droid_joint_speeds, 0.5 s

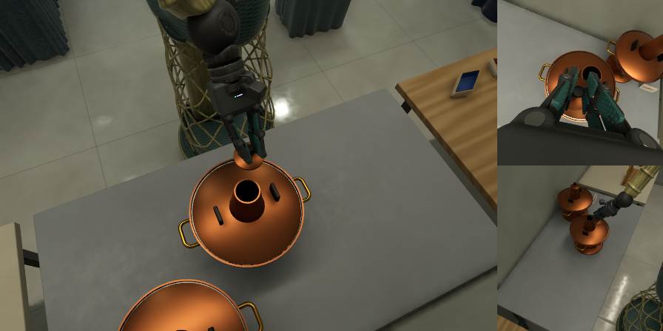R joints 159 22 19 137 -117 -30 -70, 641 -173 348, 62 2 -79, 3 -100 0, 18. Torso joints 685. Base. Camera 906 -309 882, -39 20 -90, 42 91 2

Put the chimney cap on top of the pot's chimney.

[-0.10, -0.02, -0.10, -0.22, 0.07, 0.12, -0.18, 1.00, 0.000, 0.000, 0.000, 0.000]
